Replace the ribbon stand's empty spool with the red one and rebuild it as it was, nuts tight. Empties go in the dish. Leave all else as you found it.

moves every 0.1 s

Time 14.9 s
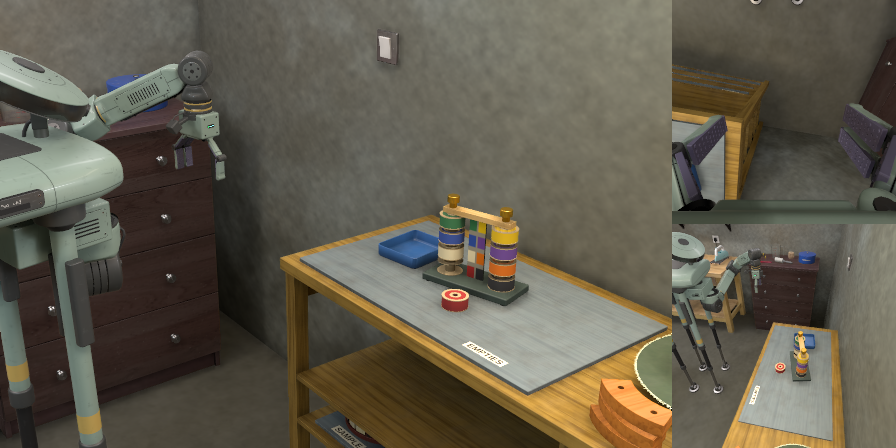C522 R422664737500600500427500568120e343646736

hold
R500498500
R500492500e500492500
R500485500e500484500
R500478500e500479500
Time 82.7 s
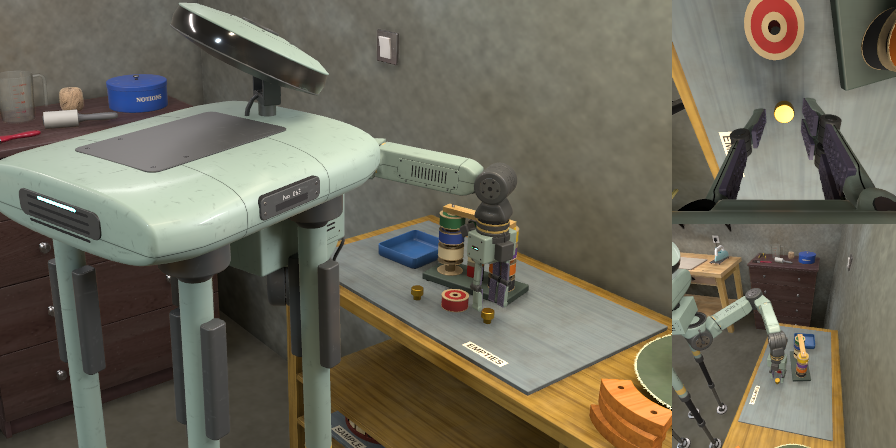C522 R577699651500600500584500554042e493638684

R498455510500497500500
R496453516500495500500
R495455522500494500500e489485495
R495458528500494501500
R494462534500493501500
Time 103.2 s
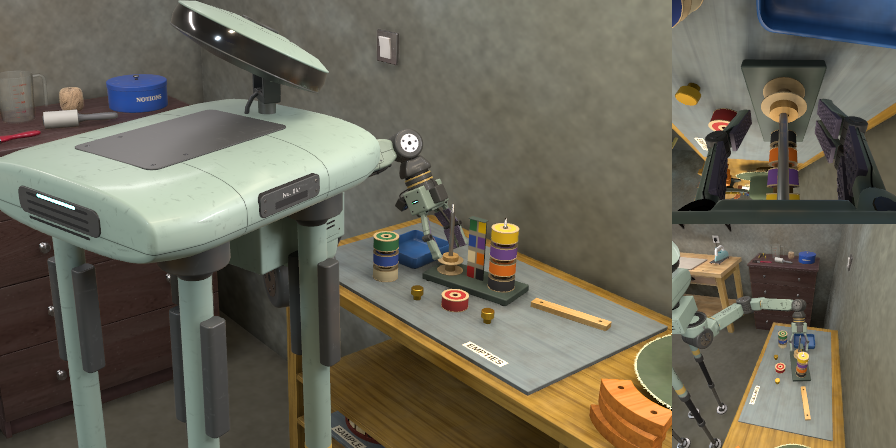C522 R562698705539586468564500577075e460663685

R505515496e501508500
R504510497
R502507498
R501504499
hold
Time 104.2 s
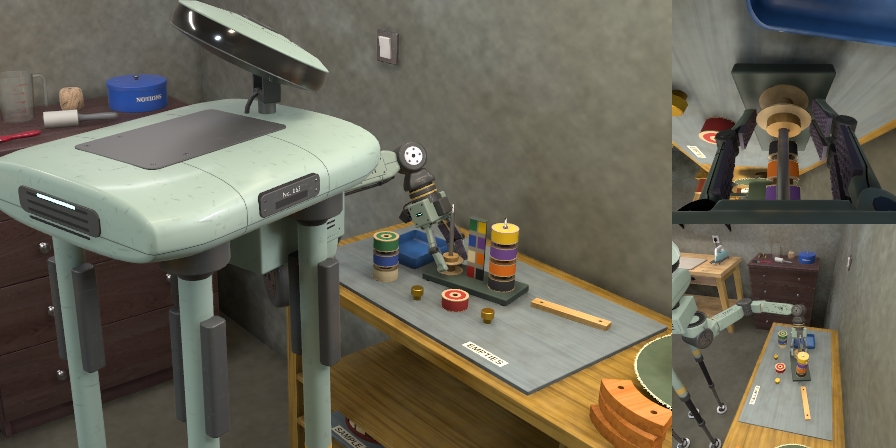C522 R564703703539586468564500577058e460666685

hold
hold
R500499500
R500495500
R500490500
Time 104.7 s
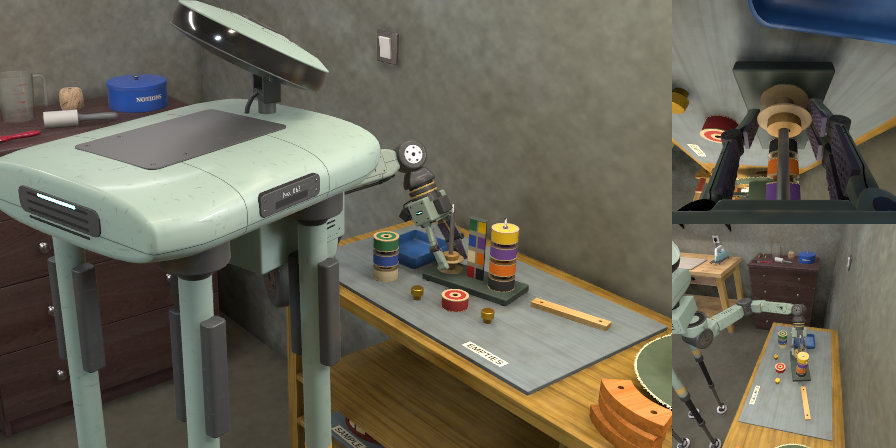C522 R564702703539586468564500577055e460666685

R500480500
R500471500
R500463500
R500459500
R500457500
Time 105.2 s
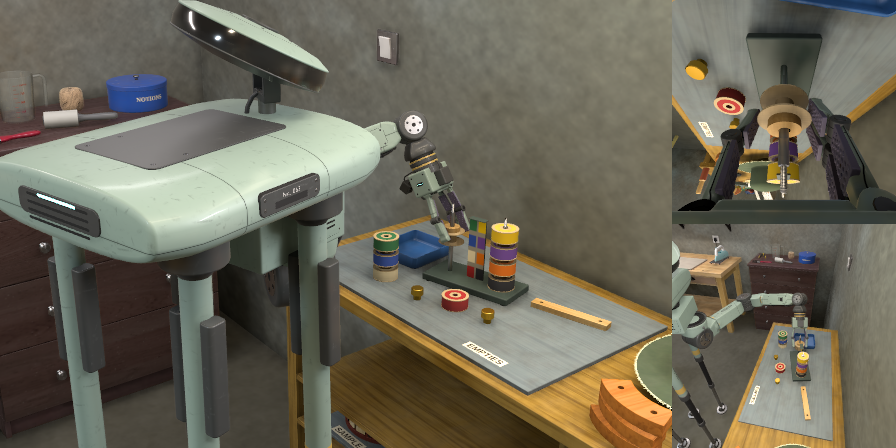C522 R564683703539586468564500577055e462656685

R500458500
R500460500
R501464500
R501471500e508488499
R500479500
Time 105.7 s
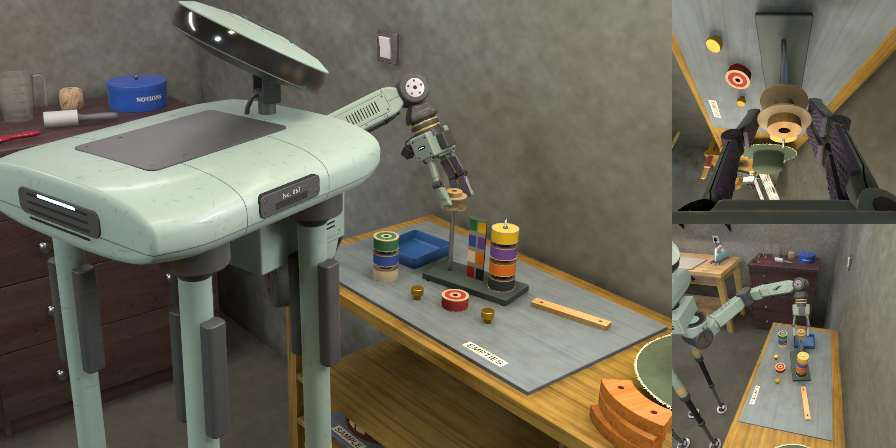C522 R564664703539586468564500577055e466645685

R500488500
R500494500
R500498500
hold
hold
R499497503
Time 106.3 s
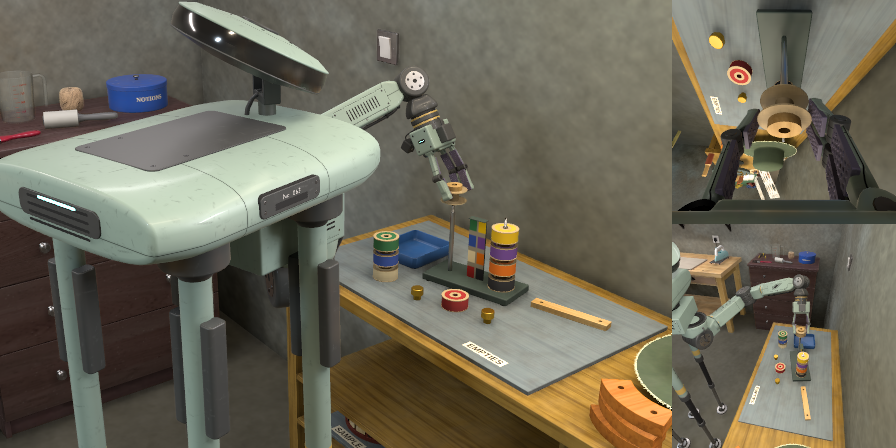C522 R564661703539586468564500577055e467644684

R496494508
R491495517
R486500527
R483510535
R480520540
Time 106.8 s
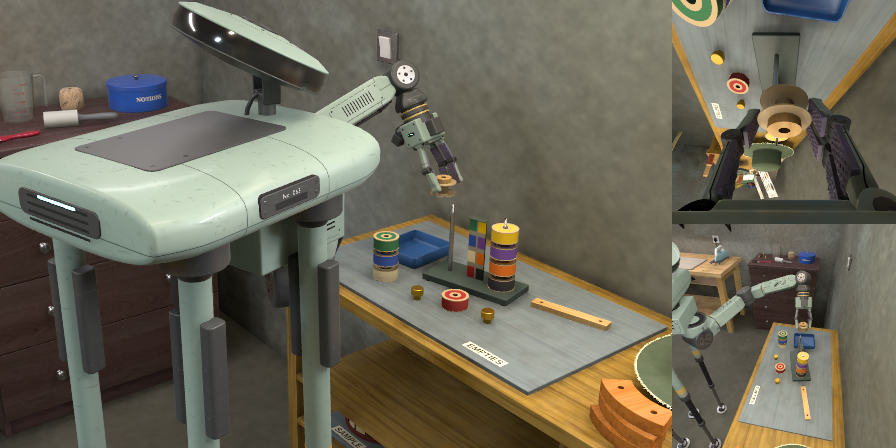C522 R558661715539586468564500577055e468644685

R481529538
R482536534
R485542530
R487546525
R491545518
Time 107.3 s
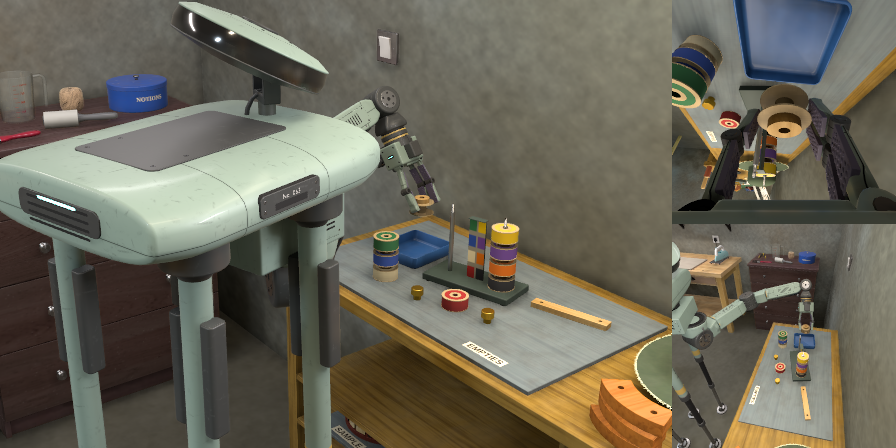C522 R549682733539586467564500577055e469653686

R493542513
R496531507
R498523504
R500513502
R500507501
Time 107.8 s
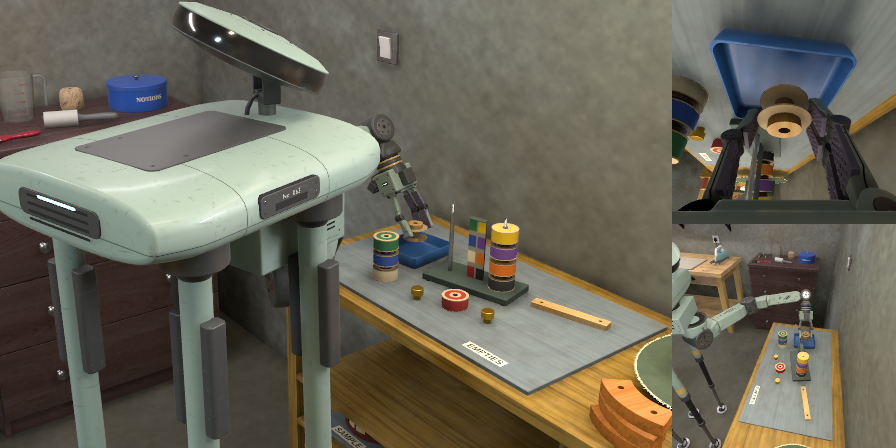C522 R547698737539586467564500577055e468661687

hold
hold
hold
R500503499
R500507497
R500512497
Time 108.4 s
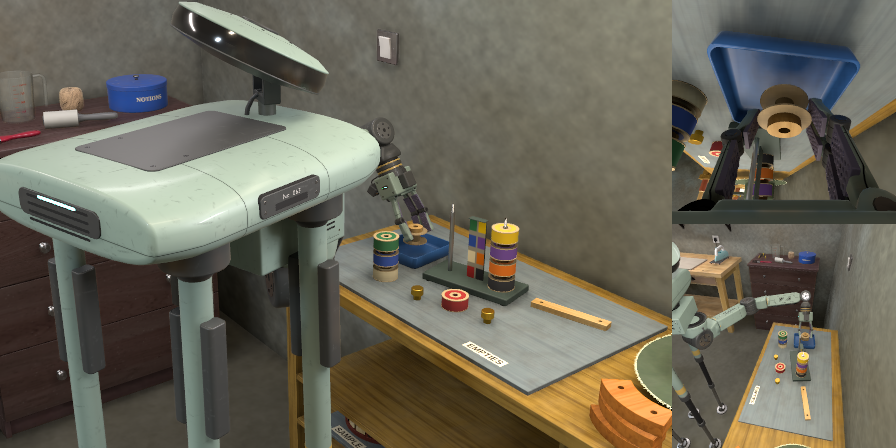C522 R547700736539586468564500577055e467662687

R500515498
R500515499
R500512500
R500508500
R500505500
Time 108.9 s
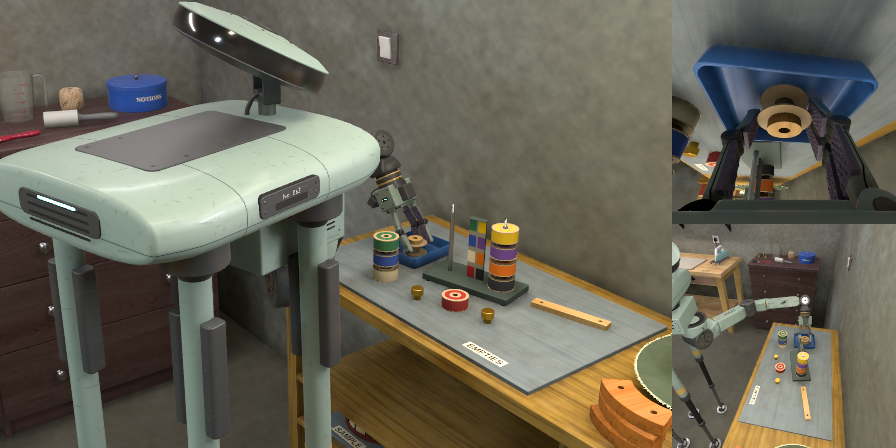C522 R547707736539586468564500577055e466665686

R500502500
hold
hold
R500501500500500501512
hold
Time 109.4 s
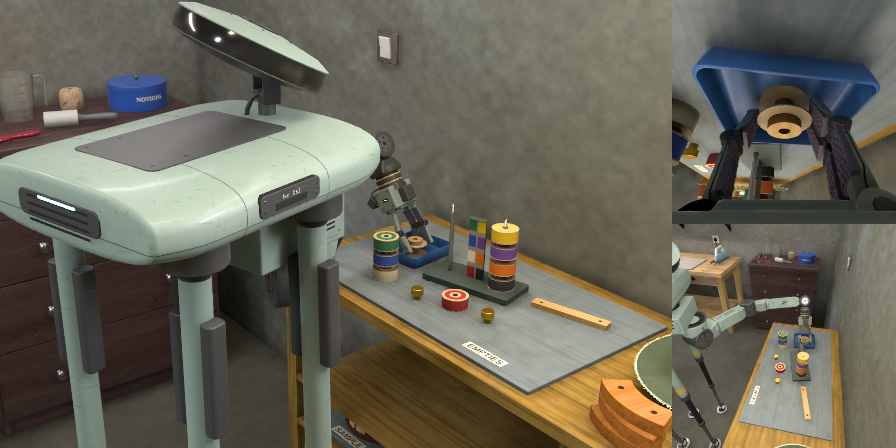C522 R547707736538587468564500577059e466666686

hold
hold
hold
hold
R500498500
R500494500
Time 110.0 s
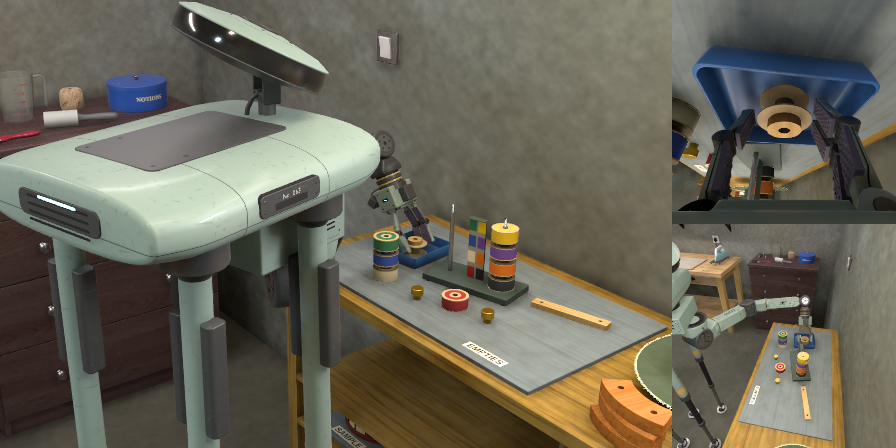C522 R547707736538587468564500577067e466665687

R500491500501500501500
R500490500503500503500
R500491500506500506500
R500491500509500510500
R500491500511500513500
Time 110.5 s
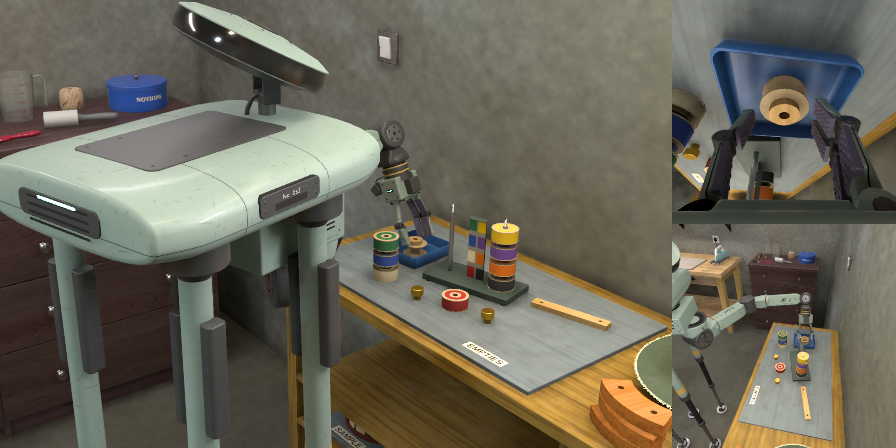C522 R547701736527594478564500577067e467659687

R501491500512500515500e509479500
R501491500513500515500
R501491500512500514500
R500492500510500511500
R500494499507500508500
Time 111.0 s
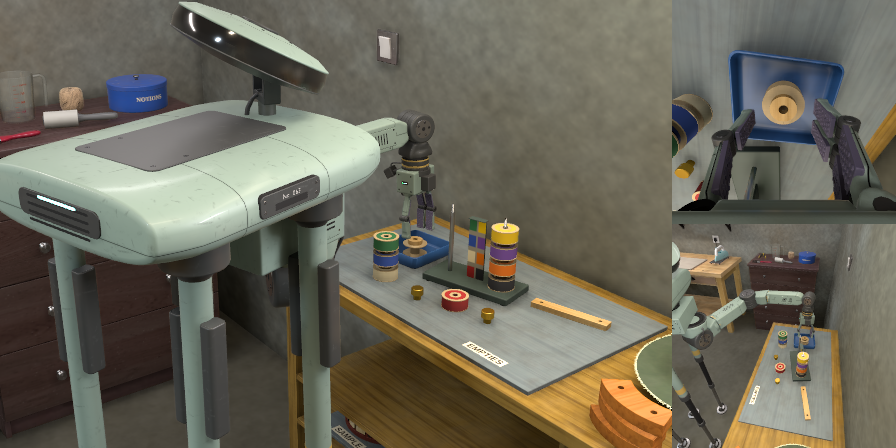C522 R547697736503600499564499577067e471648686

R500497500503500505500
hold
R500500500
hold
hold
hold
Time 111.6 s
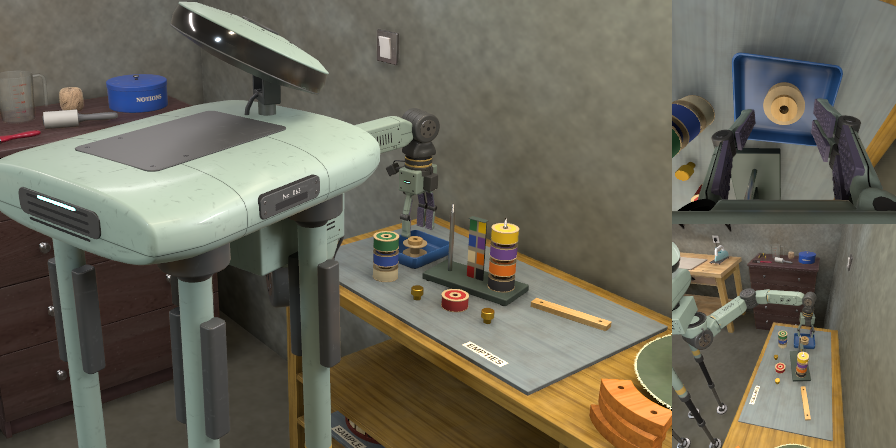C522 R547696736500600500564500577067e473646686

R500505500500500500479
R499510501
R499512501
R500512500
R500509500
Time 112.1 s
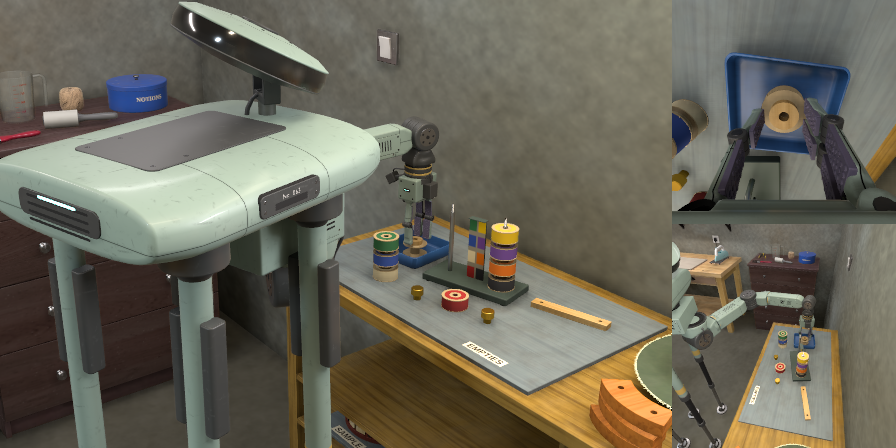C522 R547702736500600500564500577046e472648686

hold
R500501500
R500501500500500500483
hold
R500500500
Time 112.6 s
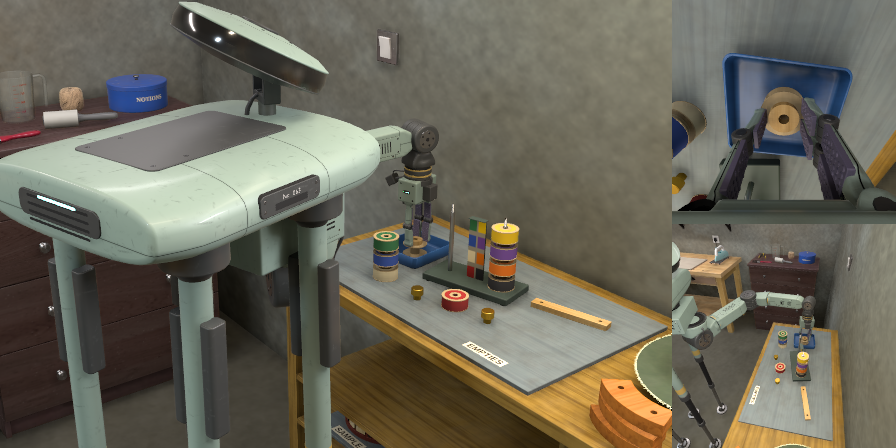C522 R547702736499600500564500577036e472649686

hold
hold
hold
R500499500500500500495
R500496500
R500493500
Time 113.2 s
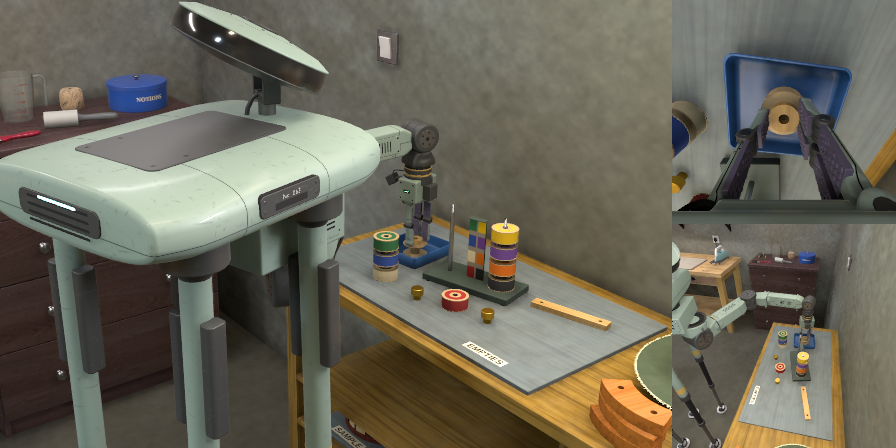C522 R547702736500600500564500577033e472648686

R500491500
R500491500
R500494500
R500497500
R500498500
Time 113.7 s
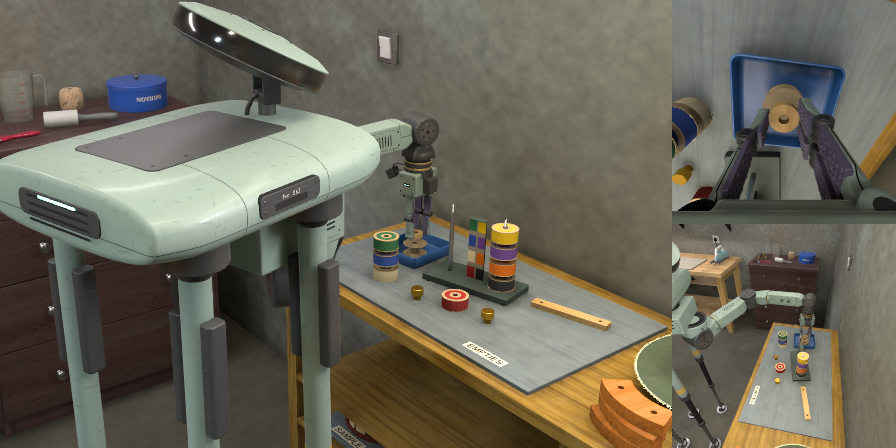C522 R547698736500600500564500577033e473646686

hold
R500500500
hold
hold
R497500495
R493500488
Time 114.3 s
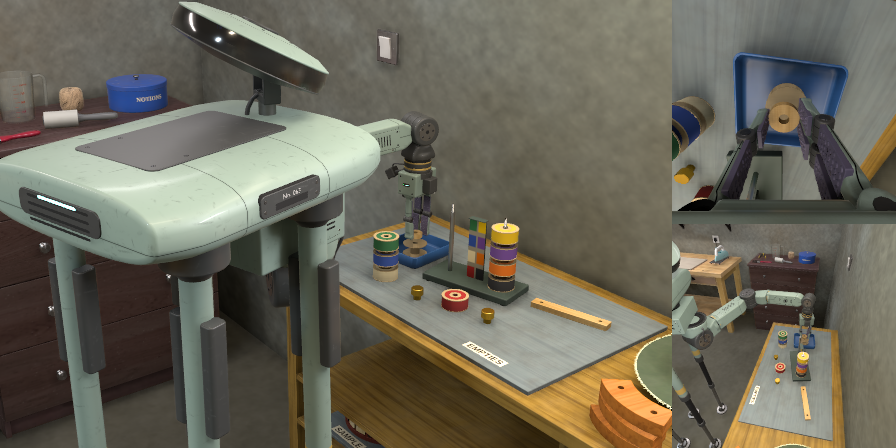C522 R547698735499600500564500577033e472646686

R492500477
R494500465
R498499456
R502499449
R505499448e487499496
